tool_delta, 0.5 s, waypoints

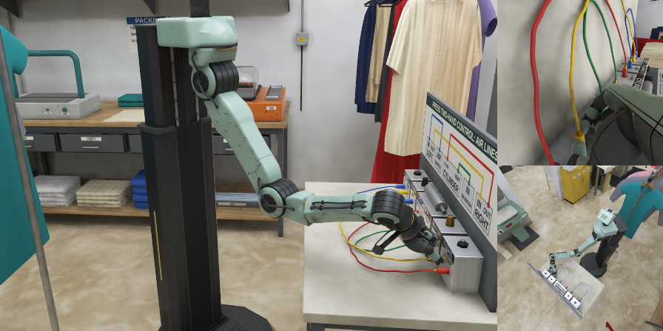R 495 664 1071, 74 62 -24, 8 26 96, 4, tips 22 39 129, 25 70 131, 8 54 75, -13 51 67. Base. Camera 707, -1 34 94, 100 2 0

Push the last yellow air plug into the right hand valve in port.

R498499499500500500512t500492500i498510499m500499507r500497507 B500500500
